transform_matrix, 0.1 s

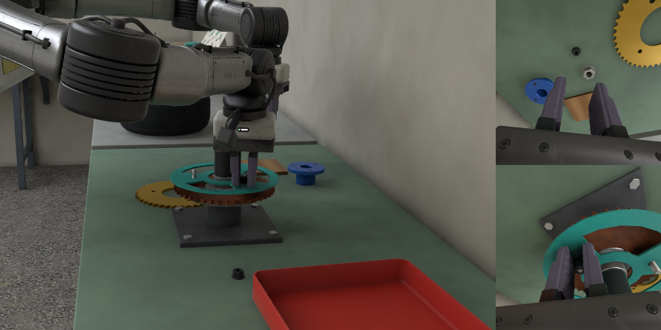R 488 -193 110, 1 7 -100, -99 15 0, 14. L 534 45 161, 0 0 -100, -92 38 0, 30. Base. Camera 419 -1238 418, 7 96 -27, 100 -6 3
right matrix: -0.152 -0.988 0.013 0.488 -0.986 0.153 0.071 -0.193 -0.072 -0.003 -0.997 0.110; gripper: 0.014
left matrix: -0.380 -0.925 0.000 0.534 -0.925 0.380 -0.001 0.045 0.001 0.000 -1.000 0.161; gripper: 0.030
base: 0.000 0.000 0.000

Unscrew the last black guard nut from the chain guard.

right matrix: 0.316 -0.949 -0.020 0.493 -0.946 -0.317 0.069 -0.193 -0.072 -0.003 -0.997 0.110; gripper: 0.007
